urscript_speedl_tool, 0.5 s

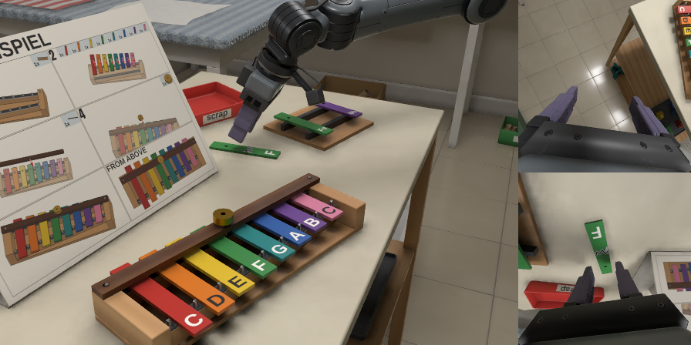R -22 429 983, -41 91 13, -31 0 -95, 39. L 362 310 450, -39 91 -17, -49 -5 87, 94. Base. Camera 474, 1 47 88, 100 -2 0

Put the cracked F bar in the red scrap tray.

speedl(in_tool([0.014, -0.002, 0.034, 0.00, 0.00, 0.00]), a=5) # right
rq_move(148) # right
speedl(in_tool([0.000, 0.000, 0.000, 0.00, 0.00, 0.00]), a=5) # left
rq_move(0) # left
set_base([0.000, 0.000, 0.000])
